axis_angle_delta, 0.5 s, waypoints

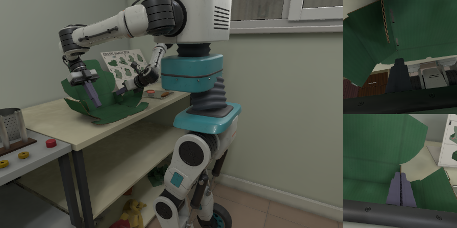R 508 -58 852, 90 -8 -44, -9 -100 0, 2. L 443 155 850, -57 5 -82, -9 -100 0, 0. Base. Camera -336 837 1143, 47 -82 -33, -87 -50 -1

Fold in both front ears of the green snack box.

right position: 1.2 -0.2 0.2; rotation: 0.07 1.00 0.00 8.5; gripper: 0.0
left position: -1.4 0.6 -0.1; rotation: -0.08 -1.00 0.00 9.4; gripper: 4.0
base: 0.0 0.0 0.0
